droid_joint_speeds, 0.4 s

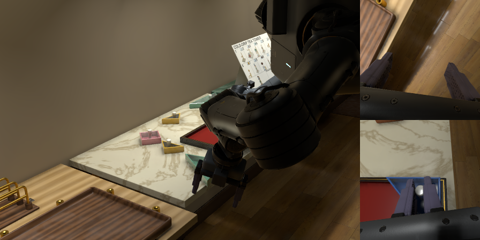R joints -56 33 15 106 53 -83 -102, 27 -664 99, -38 -67 -64, -87 49 0, 17. L joints 76 57 -107 141 -52 -31 -131, 280 133 199, 15 -35 -93, -92 30 -26, 94. Torso joints 544. Base. Camera 401 1092 770, -4 -93 -36, -100 6 -4

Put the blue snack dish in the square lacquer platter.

[0.06, -0.02, -0.04, -0.08, -0.02, 0.04, 0.03, 1.00, 0.00, 0.00, 0.00, 0.00, 0.00, 0.00, 0.00, 0.00, 0.000, 0.000, 0.000, 0.000]
